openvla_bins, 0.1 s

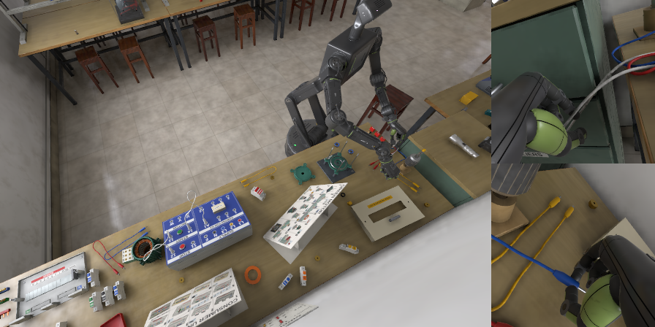R 831 73 1317, 6 51 86, 71 58 -40, 0, tips 18 35 106, 19 56 107, 6 45 63, -10 43 56, -22 42 51. L 1025 -142 1523, 1 88 47, -70 -33 64, 4, tips 15 -33 124, 16 -61 126, 6 -44 74, -10 -40 66, -21 -39 60. Base. Camera 2018, -4 -51 -86

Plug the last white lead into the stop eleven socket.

128 128 128 128 128 128 0 128 128 128 128 128 128 128 128 128 128 128 128 128 128 128 128 128 128 128 128 128 0 128 127 128 128 129 128 128 128 128 128 128 128 128 128 128 128 128 128
